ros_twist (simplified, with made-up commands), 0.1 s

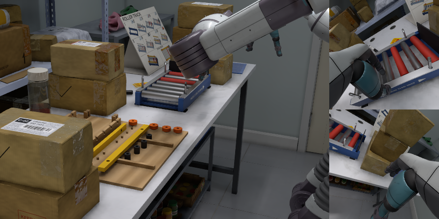R 304 -562 167, 0 0 -100, 94 -34 0, 119, tips 21 -14 152, 30 130 154, 6 130 155. L 542 -272 102, 4 -3 -100, -100 -2 -4, 16, tips 21 -33 153, 22 -87 155, 9 -54 90. Base. Camera 146 1513 617, 26 -90 -34, -96 -29 3

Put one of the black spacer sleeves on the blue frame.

right_twist: {linear: {x: 0.000, y: 0.000, z: 0.000}, angular: {x: 0.00, y: 0.00, z: 0.00}}
right_gripper: {position: 0.119}
right_thumb: {thumb_x: 0.000, thumb_y: 0.000, thumb_z: 0.000}
right_index: {index_x: 0.000, index_y: 0.000, index_z: 0.000}
right_middle: {middle_x: 0.000, middle_y: 0.000, middle_z: 0.000}
left_twist: {linear: {x: 0.012, y: 0.149, z: 0.128}, angular: {x: -0.01, y: -0.01, z: -0.26}}
left_gripper: {position: 0.014}
left_thumb: {thumb_x: 0.000, thumb_y: 0.000, thumb_z: 0.000}
left_index: {index_x: 0.000, index_y: 0.011, index_z: 0.000}
left_middle: {middle_x: -0.010, middle_y: 0.001, middle_z: 0.022}
cmd_vel: {linear: {x: 0.000, y: 0.000}, angular: {z: 0.00}}
